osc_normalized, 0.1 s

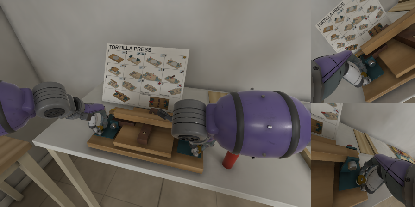R 490 -41 56, 0 0 -100, 81 -58 0, 20, tips 6 26 123, 26 60 125, 6 61 125, -10 43 56. L 489 317 56, 0 0 -100, -100 0 0, 18, tips 22 -29 125, 23 -59 125, 7 -64 125, -10 -43 56. Base. Camera 178 21 445, 78 20 -59, 25 -97 0

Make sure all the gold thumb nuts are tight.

[0.000, 0.000, 0.000, 0.000, 0.000, 0.000, 0.53, 0.000, 0.000, 0.000, 0.002, 0.007, 0.001, -0.004, 0.006, -0.004, 0.000, 0.000, 0.000, 0.000, 0.000, 0.000, 0.000, 0.000, 0.000, 0.57, -0.002, 0.010, 0.003, 0.000, 0.000, 0.000, -0.002, -0.008, 0.002, 0.000, 0.000, 0.000, 0.000, 0.001, 0.001]
